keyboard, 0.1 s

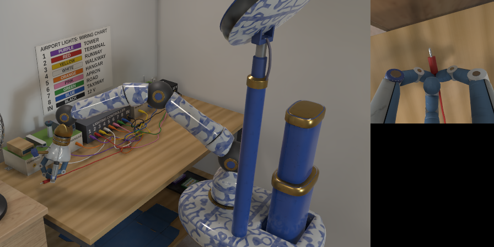R -440 924 1287, -23 95 -22, -20 18 96, 10, tips 0 -4 131, 11 9 131, 18 -11 95. Base. Camera 960, 2 46 89, 100 -4 0

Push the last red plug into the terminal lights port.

> x10
